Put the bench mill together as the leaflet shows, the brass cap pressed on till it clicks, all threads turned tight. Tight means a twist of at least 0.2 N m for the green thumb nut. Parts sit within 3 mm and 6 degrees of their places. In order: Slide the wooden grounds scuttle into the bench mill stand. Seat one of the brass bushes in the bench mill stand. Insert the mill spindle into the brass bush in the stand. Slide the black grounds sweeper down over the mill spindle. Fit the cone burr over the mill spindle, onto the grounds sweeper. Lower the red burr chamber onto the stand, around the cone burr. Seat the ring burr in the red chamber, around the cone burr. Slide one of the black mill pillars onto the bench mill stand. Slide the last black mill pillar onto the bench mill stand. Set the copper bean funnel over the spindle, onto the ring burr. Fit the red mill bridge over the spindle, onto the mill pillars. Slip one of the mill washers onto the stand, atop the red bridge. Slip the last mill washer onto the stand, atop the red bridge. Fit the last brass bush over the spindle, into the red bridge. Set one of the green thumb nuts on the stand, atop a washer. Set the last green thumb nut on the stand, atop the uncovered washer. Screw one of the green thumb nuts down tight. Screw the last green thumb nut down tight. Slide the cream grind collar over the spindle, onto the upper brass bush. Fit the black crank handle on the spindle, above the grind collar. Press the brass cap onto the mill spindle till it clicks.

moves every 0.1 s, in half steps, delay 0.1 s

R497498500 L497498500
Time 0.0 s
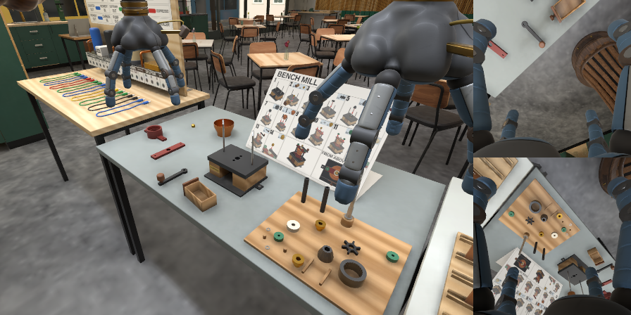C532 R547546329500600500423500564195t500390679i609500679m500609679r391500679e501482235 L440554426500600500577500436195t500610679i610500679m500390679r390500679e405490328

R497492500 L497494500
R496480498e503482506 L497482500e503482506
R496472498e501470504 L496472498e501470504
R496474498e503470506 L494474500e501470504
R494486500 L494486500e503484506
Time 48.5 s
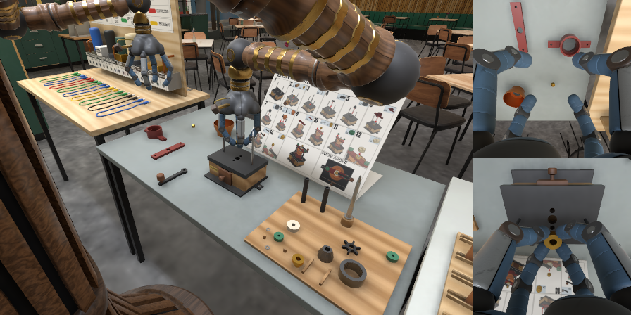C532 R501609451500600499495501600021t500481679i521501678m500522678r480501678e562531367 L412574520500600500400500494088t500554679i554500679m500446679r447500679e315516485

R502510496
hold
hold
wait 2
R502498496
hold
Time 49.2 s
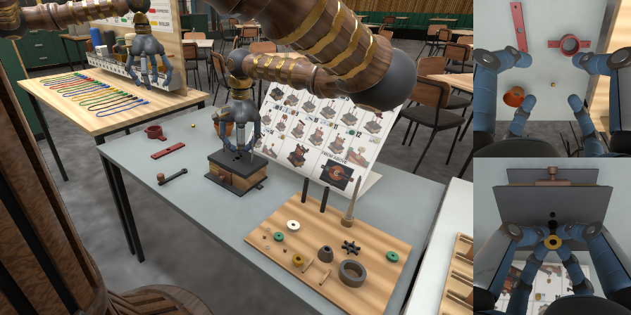C532 R502612451500600500495500600021t500481679i521501678m500522678r480501678e562532366 L412574520500600500400500495088t500554679i554500679m500446679r447500679e315516485

hold
Rr518501490
hold
R499500496
R496504493
R492508488
R491512487
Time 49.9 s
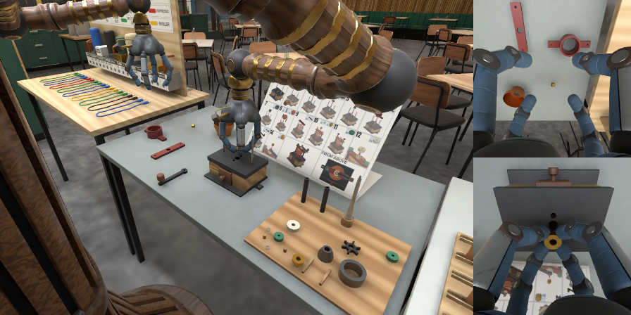C532 R501613450500600500495500600021t500481679i521501678m500522678r480501678e562532365 L412574520500600500400500494088t500554679i554500679m500446679r447500679e315516485

R492514488
R496512493
R499510496t499516490m501477487
R500506497r517502491
hold
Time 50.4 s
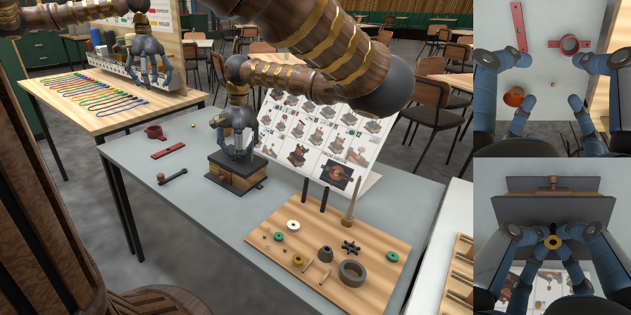C532 R500616448500600500495500600021t500482678i521501678m500522678r480501678e561534364 L412574520500600500400500494088t500554679i554500679m500446679r447500679e315516485

hold
hold
R501500499
R501502499
hold
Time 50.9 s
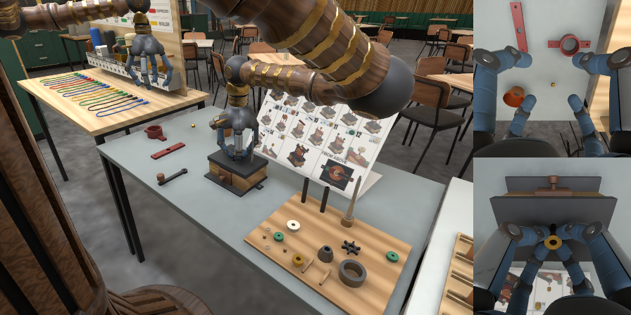C532 R500617448500600500495500600021t500482678i521501678m500522679r480501678e561535364 L412574520500600500400500494088t500554679i554500679m500446679r447500679e315516485

hold
hold
R500500497t500508496i489500494m500488494r509500496
Rt500501500i499500500m500499500r501500500
Rt500499500i501500500m500501500r499500500
Rt500499500i501500500m500502500r498500500
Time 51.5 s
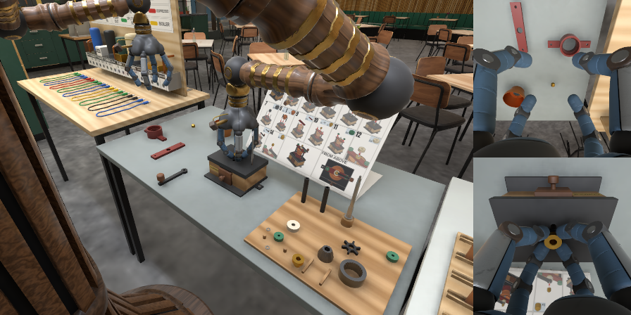C532 R500617448500600500495500600024t500480679i522501679m500523679r479501679e561535364 L412574520500600500400500494088t500554679i554500679m500446679r447500679e315516485

Rt500498499i501500499m500502499r498500499
Rt500498499i502500499m500503499r497500499
Rt500493500i506500500m500505500r495500500
Rt500494500i505499500m500504500
Ri503499501m500502501r497499501
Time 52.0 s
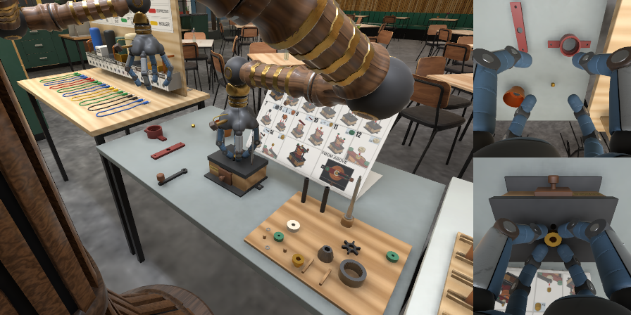C532 R500617448500600500495500600035t500474679i527501678m500528678r474501679e561535364 L412574520500600500400500494088t500554679i554500679m500446679r447500679e315516485

Rt500499500
Rm500499500r499499500
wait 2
R500490497
R500480497
R500474497
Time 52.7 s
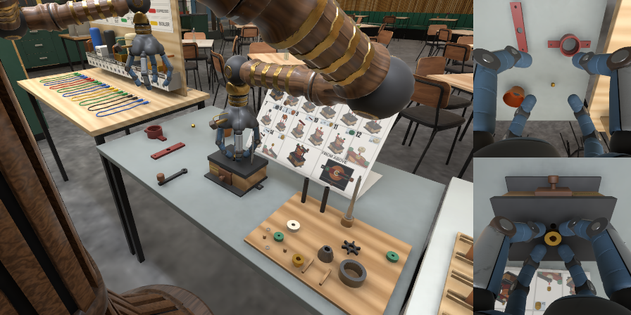C532 R500615448500600500495500600036t500473678i528500679m500528679r472500679e561534364 L412574520500600500400500494088t500554679i554500679m500446679r447500679e315516485

R500476497
Re504490507
R500496497
hold
hold
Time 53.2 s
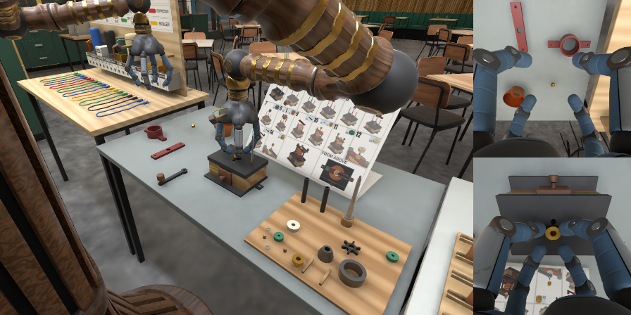C532 R500612448500600500495500600036t500473678i528500679m500528679r472500679e562532365 L412574520500600500400500494088t500554679i554500679m500446679r447500679e315516485

Rt500499501i501500500m500501501r499500500
Rt500488504i517500505m500512504r483500506
Rt500462508i556500507m500538508r444500508
Rt500441505i595500492m500564504r405500492
Rt500437498i594500478m500567497r406500477
Rt500454492i561500476m500548492r439500476
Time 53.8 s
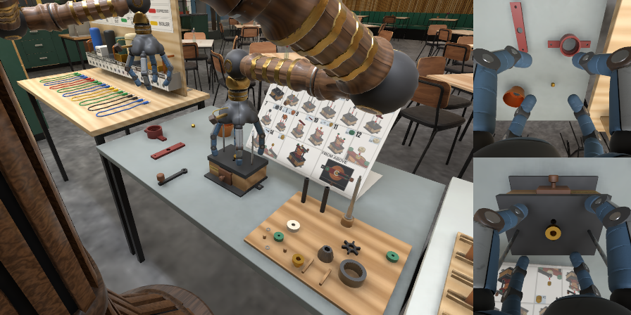C532 R500612448500600500495500600151t500415686i613500679m500585686r388500679e562532365 L412574520500600500400500494088t500554679i554500679m500446679r447500679e315516485

Rt500475493i527500484m500525493
Ri514500489r486500489
Rr491500492
Rt500500499i506500495m500503498r493500494
Rt500511503m500490503
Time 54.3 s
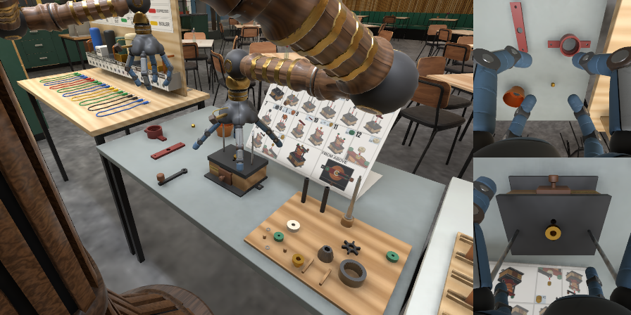C532 R500612448500600500495500600195t500390679i645500658m500610679r355500658e562532365 L412574520500600500400500494088t500554679i554500679m500446679r447500679e315516485

Rt500515505m500490503
Rt500515505m500490503
Rt500515504m500490503
Rt500515503m500490502
Rt500515503m500490502
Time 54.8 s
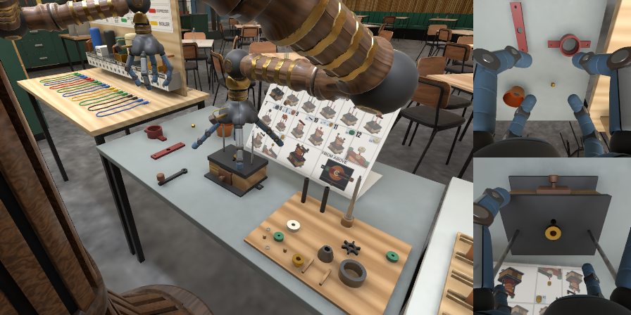C532 R500612448500600500495500600163t500413685i646500658m500595683r354500657e562532365 L412574520500600500400500494088t500554679i554500679m500446679r447500679e315516485

Rt500515502m500490502
Rt500515501m500490501
Rt500515500m500490501
Rt500515500m500490501
Rt500515499m500490501
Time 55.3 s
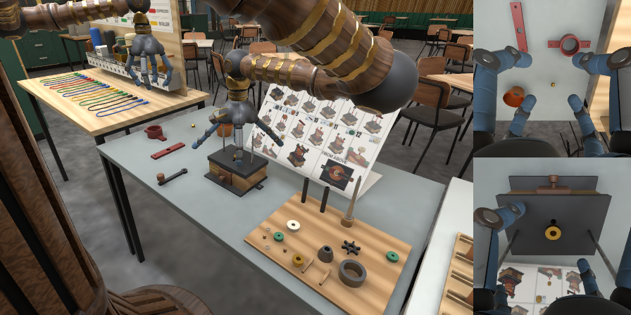C532 R500612448500600500495500600124t500437687i646500658m500581685r354500657e562532365 L412574520500600500400500494088t500554679i554500679m500446679r447500679e315516485

Rt500516498m500490500
R500498497t500515495m500508498
R507484493t500515484m500521494
R518466484t500513481m500516494
R543464464t500509482m500505495
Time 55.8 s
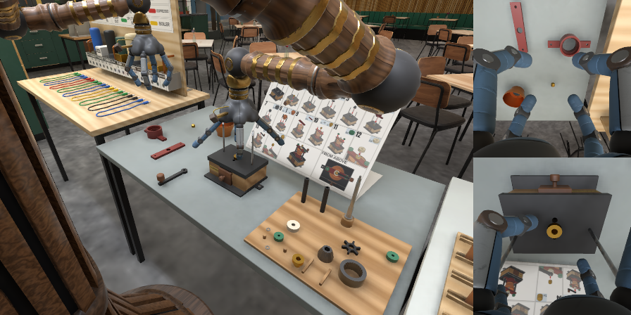C532 R502609447500600500495500600108t500462672i646500658m500589681r354500657e564531363 L412574520500600500400500494088t500554679i554500679m500446679r447500679e315516485

R568474444t500508491m500495498e536478433
R580480434500502500500t500508496m500490499e540474419
R582480432m500489500e536472414
R581480435m500488500e530474414
R581480435m500488500e526472415
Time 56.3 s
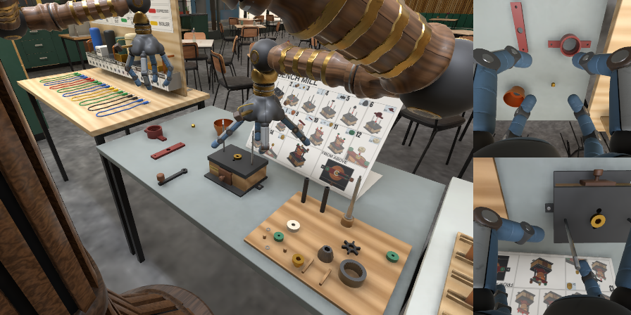C532 R522602431500600501496499600085t500472663i646500658m500577679r354500657e574524340 L413574520500600500400500495088t500554679i554500679m500446679r447500679e315516485

R583480434m500488500e522470413
R583478434t500498502m500488500e517468415
R582480432t500490507m500488500e513466416
R582480432t500488507m500488500e509466417
R583480434t500491505m500488500e503466419
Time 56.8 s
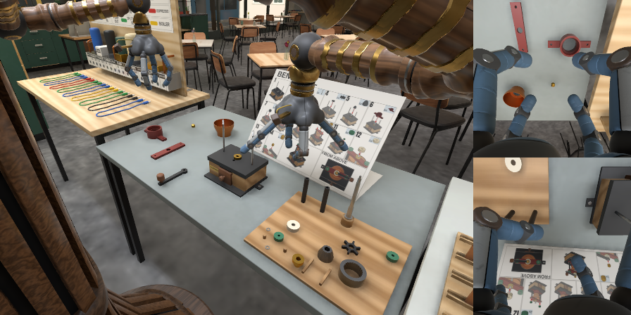C532 R545597413500600501495499600076t500464669i646500658m500560679r354500657e578515314 L412574520500600500400500494088t500554679i554500679m500446679r447500679e315516485

R583480434m500488500e500466422
R583480434m500488498e497466425
R581480435m500488493e494466427
R581480435m500488489
R579480435m500489486
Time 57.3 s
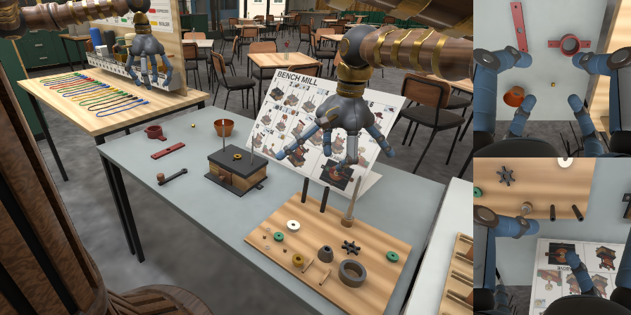C532 R568592395500600500495500600060t500461670i646500658m500541673r354500657e576506292 L413574520500600500400500494088t500554679i554500679m500446679r447500679e315516485

R568482444m500488490
R555486456m500489495
R531492475t500501500m500501500
Rt500507494i498500501m500497497r503500503
R500498497t500503495i500500499m500496499r500500501
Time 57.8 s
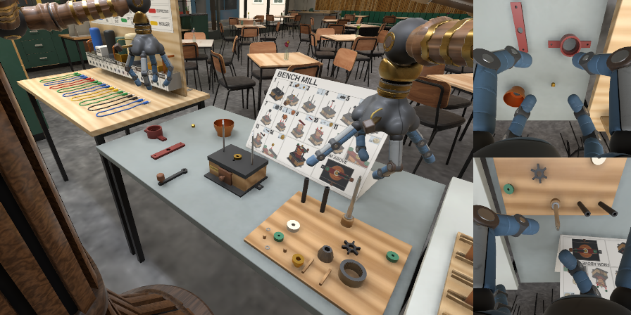C532 R580589386500600500496500600048t500463669i645500658m500531663r354500657e574502282 L413574519500600500400500494088t500554679i554500679m500446679r447500679e315516485

Rt500508494i501500499m500495500
R497500497t500510497m500496501
R490508501500498500500t500501499m500499499
R480520505500494500500t500501497i495500505m500493495r502500502e505504514
R483534505500494500500t500496499i499500500m500498500r499500499e502514514
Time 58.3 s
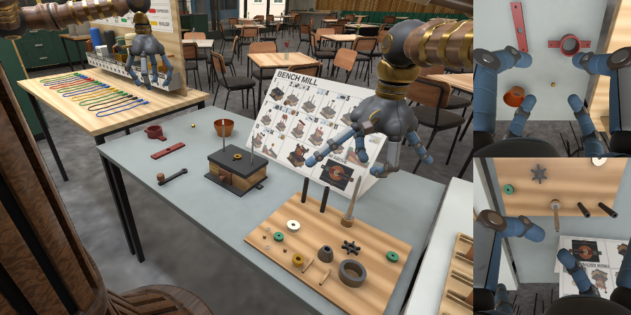C532 R578591386500600500493500600035t500470663i646500658m500524661r355500659e574503283 L413574519500600500400500494088t500554679i554500679m500446679r447500679e315516485

R491542502500496500500t500504500e498524510
R496546498t500504501i502500498e497524508
R497546497e495526510
R500548497t500501499m500498499e494528508
R499548499t500504497i495500504m500493496r501500501
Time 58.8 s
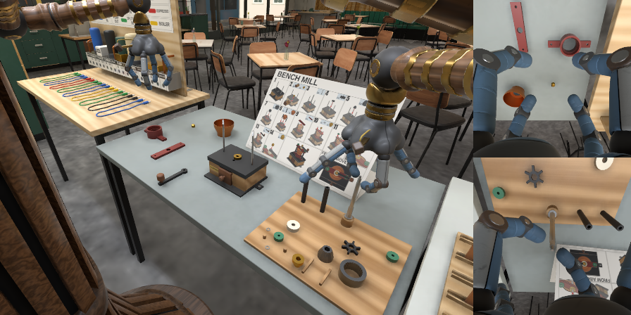C532 R577604387500600500492500600030t500474663i646500657m500523662r356500659e573510285 L413574520500600500400500495088t500554679i554500679m500446679r447500679e315516485

R499540499t500502500i500500501m500501500r498500498
R499530499t500502500i499500501m500498499r499500499
R499518499t500500502i503500498m500504503r498500498
Rr497500497
hold
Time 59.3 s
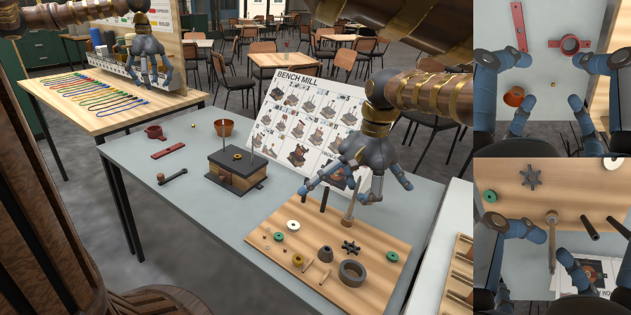C532 R577611387500600500492500600027t500476663i646500657m500522662r357500660e572514286 L413574520500600500400500494088t500554679i554500679m500446679r447500679e315516485

hold
Rm500501500
hold
hold
R499498499
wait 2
Rt500501500m500499500r498500498
Rt500505500m500495500
hold
Rt500505500m500495500r497500497
Rt500505500m500495500
